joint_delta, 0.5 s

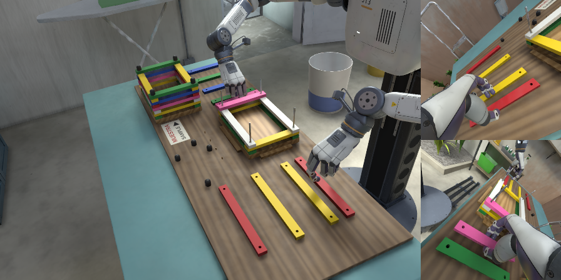R joints 59 73 -76 104 112 -58 -67, 444 -293 38, 0 0 -100, 10 100 0, 19, tips 15 29 124, 24 63 125, 6 64 125, -10 40 64, -21 40 57. L joints 78 61 -99 129 37 -66 76, 473 199 65, 0 0 -100, -99 10 0, 35, tips 15 -22 124, 23 -72 125, 6 -72 125, -10 -40 66, -21 -40 59. Torso joints 667. Base. Camera 999 694 756, -31 -72 -63, -88 46 -10

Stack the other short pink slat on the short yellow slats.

R629494537559518397640485t503519494i499491497m499491497r500500495l500500498 Lt500500500i500500500m500500500r500500499l500500500 B500500500
